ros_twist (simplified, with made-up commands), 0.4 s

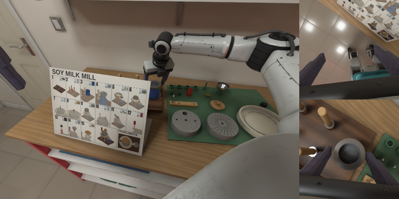R 592 -331 109, 34 -7 -94, -21 -98 0, 90. L 415 145 373, 0 0 -100, 0 -100 0, 128. Base. Head -30 43. Camera 141 -42 495, 63 -37 -68, -50 -87 0

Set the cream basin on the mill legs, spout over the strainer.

right_twist: {linear: {x: 0.001, y: 0.000, z: 0.000}, angular: {x: 0.00, y: 0.00, z: 0.00}}
right_gripper: {position: 0.090}
left_twist: {linear: {x: 0.000, y: 0.000, z: 0.000}, angular: {x: 0.00, y: 0.00, z: 0.00}}
left_gripper: {position: 0.128}
cmd_vel: {linear: {x: 0.000, y: 0.000}, angular: {z: 0.000}}
head: {pan: 0.00, tilt: 0.00}
